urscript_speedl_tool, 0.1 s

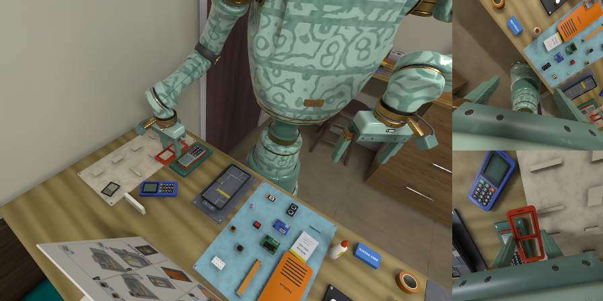R -146 600 560, 4 100 -3, -80 5 59, 51. L 352 397 377, 0 100 0, -100 0 -3, 110. Base. Camera 1483, 5 72 69, 100 -7 0

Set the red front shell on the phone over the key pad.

speedl(in_tool([-0.112, -0.114, 0.004, -0.11, 0.02, 0.04]), a=5) # right
rq_move(141) # right
speedl(in_tool([0.000, 0.000, 0.000, 0.00, 0.00, 0.00]), a=5) # left
rq_move(0) # left
set_base([0.000, 0.000, 0.00])
